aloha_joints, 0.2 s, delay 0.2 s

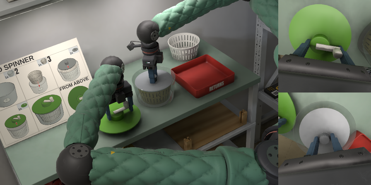R joints 112 29 -99 106 -71 87 -132, 700 3 964, 0 0 -100, 45 -89 0, 37. L joints 110 47 -104 111 103 -86 39, 721 196 907, 0 0 -100, -39 -92 0, 84. Torso joints 467. Camera -256 1076 1963, 56 -57 -60, -77 -63 -11
[1.928, 0.828, -1.813, 1.941, 1.792, -1.506, 0.681, 0.76, 1.958, 0.505, -1.728, 1.853, -1.243, 1.511, -2.302, 0.33, 0.467]

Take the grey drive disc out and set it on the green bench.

[1.928, 0.828, -1.813, 1.941, 1.792, -1.506, 0.681, 0.67, 1.963, 0.504, -1.728, 1.849, -1.237, 1.515, -2.305, 0.00, 0.467]
